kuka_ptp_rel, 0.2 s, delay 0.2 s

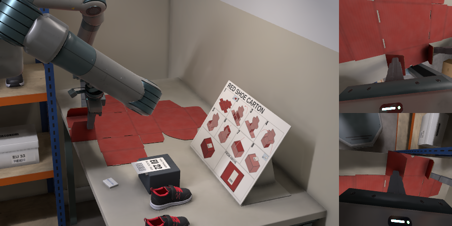R joints 53 13 -94 102 47 -64 111, 443 124 57, 6 37 -93, 30 88 37, 0. L joints 86 -12 136 90 89 64 -98, 511 312 55, -17 -33 -93, -30 -88 37, 0. Torso joints 886. Base. Camera -313 -1428 898, 54 73 -42, 81 -58 3

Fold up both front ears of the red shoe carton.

R: PTP_REL {A1 -0.22, A2 -0.29, A3 -0.12, A4 -0.64, A5 -0.26, A6 0.50, A7 -0.24}
L: PTP_REL {A1 -1.02, A2 -0.05, A3 -0.80, A4 -0.76, A5 0.72, A6 1.32, A7 0.31}
L: GRIP(0.1)
SET_torso({t1 -0.9})
